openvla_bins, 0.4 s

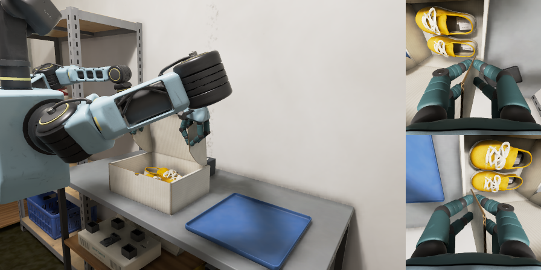R -30 17 886, -10 89 44, -83 -32 46, 0, tips 19 -6 130, 19 8 131, -19 7 130, -19 -6 130. L -265 -21 1035, 21 95 24, -81 4 59, 0, tips 19 6 130, 19 -8 131, -19 -8 131, -19 6 130. Base. Camera 426, 3 -98 -21

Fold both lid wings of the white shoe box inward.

117 149 118 166 139 106 0 128 128 128 128 128 128 128 128 128 128 128 128 119 149 117 164 130 101 0 128 128 128 128 128 128 128 128 128 128 128 128 128 128 128
